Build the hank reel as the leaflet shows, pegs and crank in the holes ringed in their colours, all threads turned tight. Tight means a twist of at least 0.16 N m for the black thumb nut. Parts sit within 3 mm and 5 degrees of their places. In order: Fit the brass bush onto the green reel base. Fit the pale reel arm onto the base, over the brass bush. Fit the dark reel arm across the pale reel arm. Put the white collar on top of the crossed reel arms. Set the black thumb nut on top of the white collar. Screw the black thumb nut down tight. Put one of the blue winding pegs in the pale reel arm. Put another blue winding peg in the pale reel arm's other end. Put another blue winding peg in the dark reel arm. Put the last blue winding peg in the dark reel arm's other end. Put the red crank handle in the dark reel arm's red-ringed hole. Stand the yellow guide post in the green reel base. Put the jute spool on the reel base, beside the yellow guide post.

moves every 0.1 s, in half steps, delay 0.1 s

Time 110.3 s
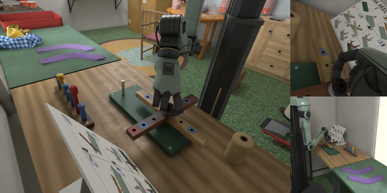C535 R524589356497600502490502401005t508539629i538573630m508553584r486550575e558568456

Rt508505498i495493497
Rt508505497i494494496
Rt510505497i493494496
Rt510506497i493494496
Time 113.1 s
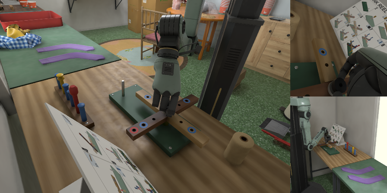C535 R524589356497600502490502401013t522534630i525579631m508553584r486550575e558568456

Rt500497499i499503499
Rt500497499i501504499
Rt495499500i505502500
Rt489501500i511499500
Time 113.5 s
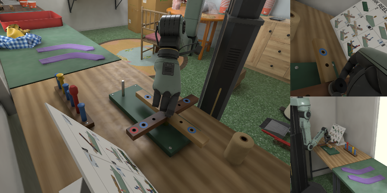C535 R524589356497600502490502401018t522531628i524582630m508553584r486550575e558568456

Rt485503500i514495500
Rt487504500i511494500
Rt494506500i504493499
Rt502509499i498491498
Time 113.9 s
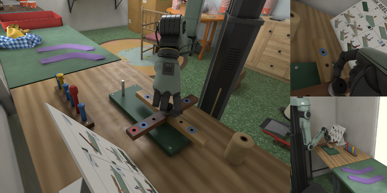C535 R524589356497600502490502401012t506534629i539577631m508553584r486550575e558568456

Rt507511498i495490497
Rt508507498i495492497
Ri494493497
Rt508505498
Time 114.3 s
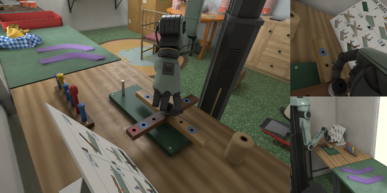C535 R524589356497600502489502401005t508539629i538573630m508553584r486550575e558568456

Rt509505498i494494497
Rt510505497i493494496
Rt511506497i493494496
Rt510506496i493493496
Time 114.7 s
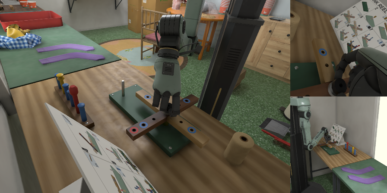C535 R524589356497600502490502401009t513537629i532577631m508553584r486550575e558568456

Rt509506496i494492496
Rt508507496
Rt504498499i497499499
Rt502497499i499502499
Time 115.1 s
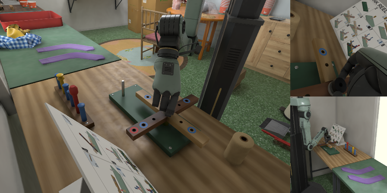C535 R524589356497600502490501401013t521534629i524579631m508553584r486550575e558568456

Rt501497499i500503499
Rt498498500i503502500
Rt492500500i509500500
Rt486502500i513497500
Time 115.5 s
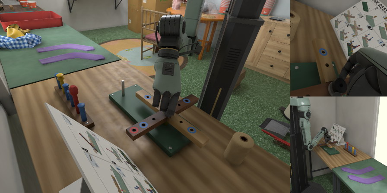C535 R524589356497600502490502401018t521531629i525582630m508553584r486550575e558568456

Rt485504500i513494500
Rt491505500i507493500
Rt499508500i500492499
Rt505510498i495490497
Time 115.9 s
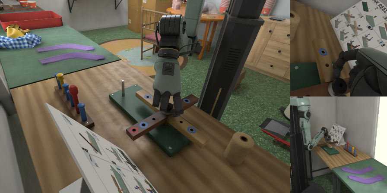C535 R524589356497600502490502401010t506535629i539575631m508553584r486550575e558568456

Rt507510498i494490497
Rt508506498i495493497
Ri495493497
Rt509505497i494494496
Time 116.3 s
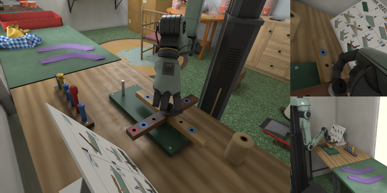C535 R524589356497600502490501401006t509539629i537573631m508553584r486550575e558568456

Rt509505497i493494496
Rt510506497i493494496
Rt510506497i493493496
Rt510506496i494492496
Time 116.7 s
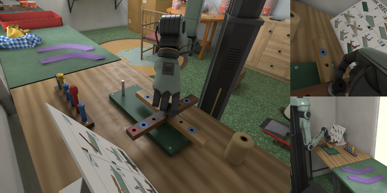C535 R524589356497600502490501401010t515536629i531577631m508553584r486550575e558568456

Rt509507496i495491496
hold
Rt502498499i499501499
Rt500496499i500504499
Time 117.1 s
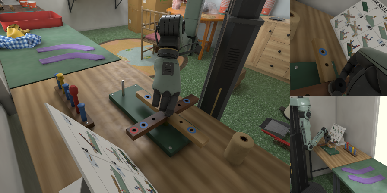C535 R524589356497600502490501401013t523534629i523578631m508553584r486550575e558568456

Rt499497499i502504499
Rt494499500i506501500
R500500500t488501500i512498500
Rt485504500i514494500
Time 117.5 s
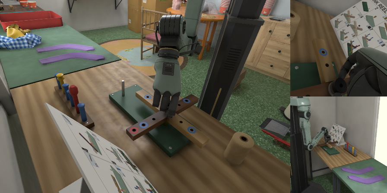C535 R524589356497600502490502401018t519531628i528582630m508553584r486550575e558568456

Rt488505500i510494500
Rt496507500i503493499
Rt503509499i496491498
Rt507510498i494490497
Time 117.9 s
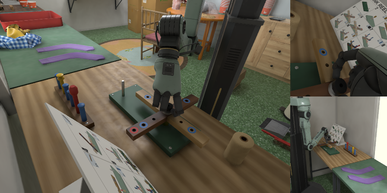C535 R524589356497600502490502401008t506537629i539574630m508553584r486550575e558568456

Rt507507498
Rt508506498i495493497
Rt508506498i494493497
Rt509505497i493494496
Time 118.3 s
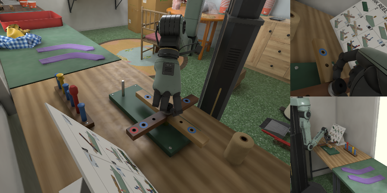C535 R524589356497600502489501401006t509538629i537573631m508553584r486550575e558568456

Rt510505497i493494496
Rt511506497i493494496
Rt511506496i493493496
Rt510507496i494491496
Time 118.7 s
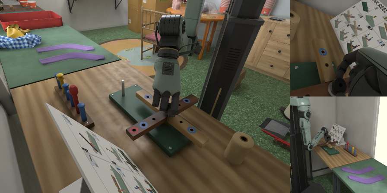C535 R524589356497600502490501401011t515536630i530578631m508553584r486550575e558568456

Rt508507496
Rt503498499i498499499
Rt501497499i499502499
Rt500497499i500503499
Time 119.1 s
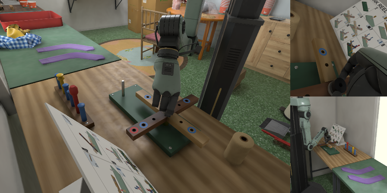C535 R524589356497600502490501401014t523533629i523580631m508553584r486550575e558568456

Rt496498500i504502500
Rt490500500i510499500
Rt485503500i514496500
Rt486505500i512494500
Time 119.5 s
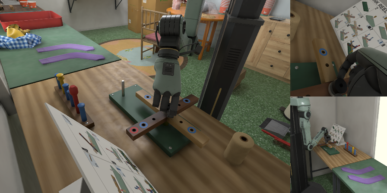C535 R524589356497600502490502401016t513532629i533580631m508553584r486550575e558568456

Rt493506500i506494500
Rt501508499i499492498
Rt507510498i495490497
Rt508508499i494491497
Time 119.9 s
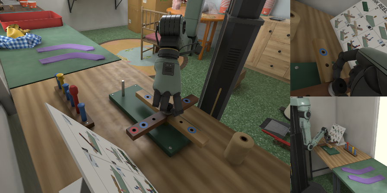C535 R524589356497600502490502401006t507539628i538573630m508553584r486550575e558568456

Rt507506499
Rt507505498i494494497
Rt509505497i494494496
Rt509505497i493494496
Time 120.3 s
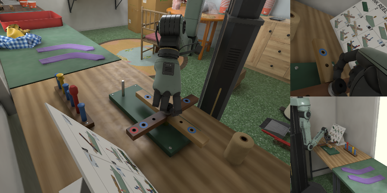C535 R524589356497600502490501401007t510538629i536574631m508553584r486550575e558568456

Rt510506497i493494496
Rt510506497i493493496
Rt510506496i494492496
Rt509507496
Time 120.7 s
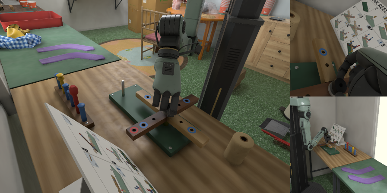C535 R524589356497600502490501401012t519535630i526579631m508553584r486550575e558568456

Rt504498499i497499499
Rt502498499i499501499
Rt501497499i500504499
Rt498498500i502503500
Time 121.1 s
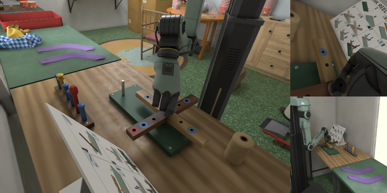C535 R524589356497600502490502401016t522532629i523581631m508553584r486550575e558568456

Rt493499500i508501500
Rt487501500i513497500
Rt485504500i514494500
Rt489505500i508493500
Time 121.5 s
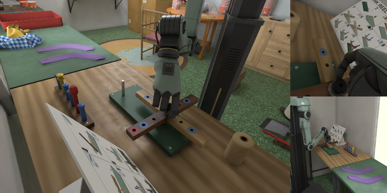C535 R524589356497600502490502401017t513532629i534581631m508553584r486550575e558568456

Rt497507500i501492499
Rt505510498i496491497
Rt508511498i494490497
Rt508507498i495492497
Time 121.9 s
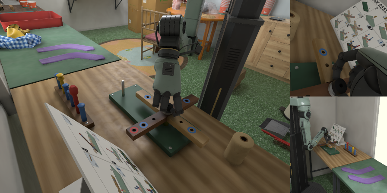C535 R524589356497600502490502401005t507539629i538573630m508553584r486550575e558568456

Rt508506498i494493497
Rt509505497
Rt509505497i493494496
Rt510506497i493494496
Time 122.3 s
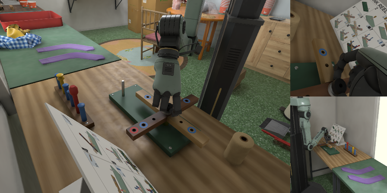C535 R524589356497600502490502401008t511537629i536574631m508553584r486550575e558568456

Rt510506497i492493496
Rt510506496i493492496
Rt509507496i495491496
hold
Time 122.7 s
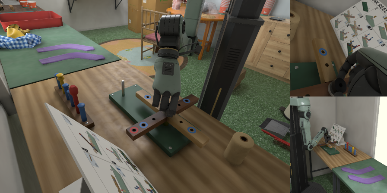C535 R524589356497600502490501401012t520535630i526579631m508553584r486550575e558568456

Rt502498499i499500499
Rt501497499i500503499
Rt499497499i500504499
Rt495498500i505502500
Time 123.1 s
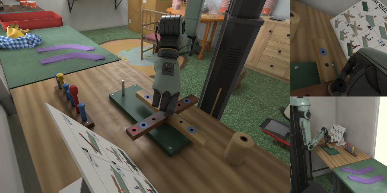C535 R524589356497600502490502401016t523532629i524581631m508553584r486550575e558568456

R500500500t489500500i511499500
Rt485503500i514495500
Rt487505500i511494500
Rt494507500i504493499
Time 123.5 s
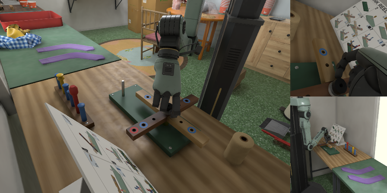C535 R524589356497600502490502401015t509532629i537579631m508553584r486550575e558568456

Rt502509499i498491498
Rt507511498i494490497
Rt508507499
Ri495493497
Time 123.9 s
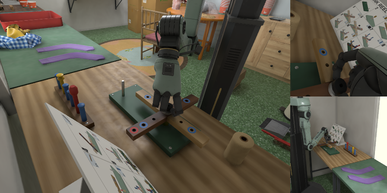C535 R524589356497600502489502401005t507539629i538573630m508553584r486550575e558568456

Rt508505498i494493497
Rt509505497i494494496
Rt510505497i493494496
Rt511506497i493494496
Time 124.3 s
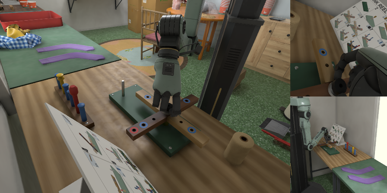C535 R524589356497600502490502401008t511537629i534575631m508553584r486550575e558568456

Rt511506496i493493496
Rt510507496i494492496
Rt508507496
Rt503498499i497499499
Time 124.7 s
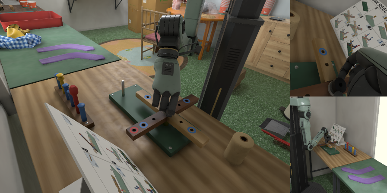C535 R524589356497600502490501401013t521535629i524579631m508553584r486550575e558568456

Rt501497499i499502499
Rt501497500i500503500
Rt498498500i503502500
Rt492500500i509500500
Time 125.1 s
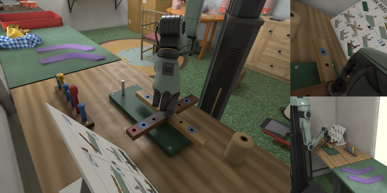C535 R524589356497600502490502401017t522531629i523582631m508553584r486550575e558568456

Rt486502500i513497500
Rt485504500i513494500
Rt491505500i507493500
Rt500508499i501492498
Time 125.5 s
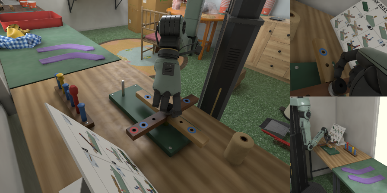C535 R524589356497600502490502401013t507534629i538578631m508553584r486550575e558568456

Rt506510498i496490497
Rt507510498i494490497
Rt507506498i494493497
Rt508505498
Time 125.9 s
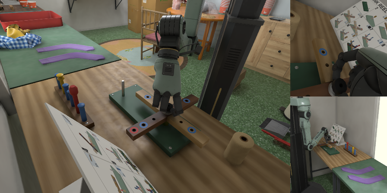C535 R524589356497600502490502401005t508539629i538572631m508553584r486550575e558568456

Rt509505497i494494496
Rt509505497i493494496
Rt510506497i493494496
Rt510506497i493493496
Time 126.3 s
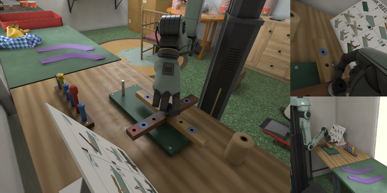C535 R524589356497600502490502401009t513537629i533576631m508553584r486550575e558568456

Rt510506497i494492496
Rt509507496i495491496
hold
Rt502498499i499501499
